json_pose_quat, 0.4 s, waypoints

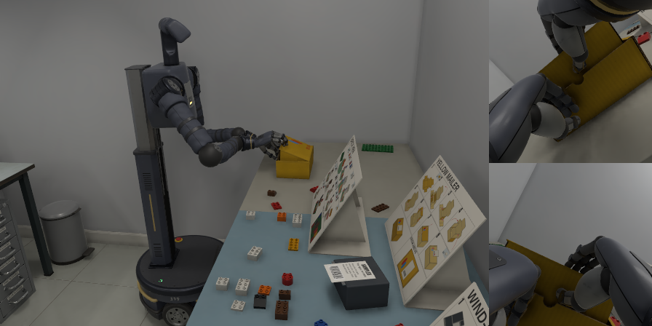R 547 -38 123, 80 17 -58, 60 -8 80, 35, tips 16 21 124, 21 70 126, 4 71 125, -12 74 122, -27 68 109. L 514 23 48, 56 -17 -81, -77 24 -59, 3, tips 15 -38 124, 21 -56 125, 4 -56 125, -13 -57 122, -28 -58 109. Base. Camera 547 -1837 726, -9 93 -36, 100 8 -5
{"right": {"position": [0.547, -0.038, 0.123], "rotation": [0.250, 0.627, 0.629, 0.386], "gripper": 0.035, "thumb": [0.016, 0.021, 0.124], "index": [0.021, 0.070, 0.126], "middle": [0.004, 0.071, 0.125], "ring": [-0.012, 0.074, 0.122], "little": [-0.027, 0.068, 0.109]}, "left": {"position": [0.514, 0.023, 0.048], "rotation": [0.185, -0.564, 0.765, -0.249], "gripper": 0.003, "thumb": [0.015, -0.038, 0.124], "index": [0.021, -0.056, 0.125], "middle": [0.004, -0.056, 0.125], "ring": [-0.013, -0.057, 0.122], "little": [-0.028, -0.058, 0.109]}, "base": [0.000, 0.000, 0.000]}

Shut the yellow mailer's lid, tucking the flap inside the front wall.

{"right": {"position": [0.546, -0.038, 0.115], "rotation": [0.251, 0.660, 0.623, 0.337], "gripper": 0.012, "thumb": [0.016, 0.030, 0.123], "index": [0.021, 0.064, 0.125], "middle": [0.004, 0.070, 0.125], "ring": [-0.012, 0.068, 0.122], "little": [-0.027, 0.069, 0.109]}, "left": {"gripper": 0.004, "index": [0.021, -0.055, 0.125], "middle": [0.004, -0.057, 0.125], "little": [-0.028, -0.059, 0.109]}, "base": [0.000, 0.000, 0.001]}
